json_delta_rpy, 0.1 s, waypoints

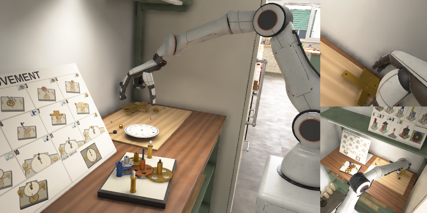R 778 -99 65, 3 0 -100, 99 10 3, 130, tips 21 -9 176, 34 142 178, 9 142 178, -14 57 94, -30 55 84. Camera 184 930 390, 40 -87 -29, -90 -44 7

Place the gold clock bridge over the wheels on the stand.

{"arm": {"position": {"x": 1.6, "y": -0.3, "z": -8.2}, "rotation": {"roll": -0.3, "pitch": 0.3, "yaw": 0.2}, "thumb": {"thumb_x": 0.0, "thumb_y": 0.3, "thumb_z": 0.4}, "middle": {"middle_x": -0.1, "middle_y": 0.4, "middle_z": 0.5}, "ring": {"ring_x": -0.1, "ring_y": 0.2, "ring_z": -0.7}, "little": {"little_x": -0.4, "little_y": 0.7, "little_z": -0.9}}}
